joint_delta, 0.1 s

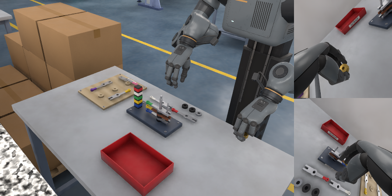R joints 27 18 -44 119 6 -97 48, 511 -9 155, -1 0 -100, 99 14 -1, 35, tips 17 21 124, 26 72 125, 6 73 124, -13 41 66. L joints 80 95 -125 131 9 -35 101, 476 279 76, 1 0 -100, -100 4 -1, 21, tips 16 -26 123, 25 -65 125, 6 -64 124, -14 -42 56. Torso joints 691. Base. Camera 1122 575 619, -52 -66 -55, -79 61 2

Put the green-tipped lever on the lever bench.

R570481532404537529481499t500500500i500500500m500499500r500500499 L502502500502502500498485t502484496i500509497m500506498r500500500 B500500500
